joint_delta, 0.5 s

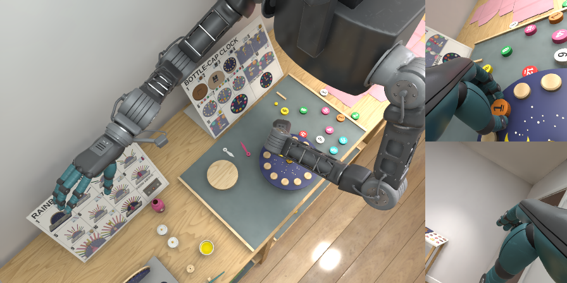R joints 57 12 -30 92 5 -57 32, 747 -83 649, 72 16 -67, 67 6 74, 96, tips 15 -12 123, 21 106 124, 4 106 125, -13 107 122. L joints 23 25 -88 102 61 -66 -77, 120 -16 59, 0 0 -100, 85 52 0, 24, tips 15 -26 124, 24 -66 125, 7 -65 125, -10 -42 56. Torso joints 561. Base. Camera 677 313 1439, -24 -34 -91, -71 70 -8

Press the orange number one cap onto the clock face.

R500500500500501500500500t500500500i500500500r500500500 L498497499490499505495485t503469488i497516494m499514494r499499500
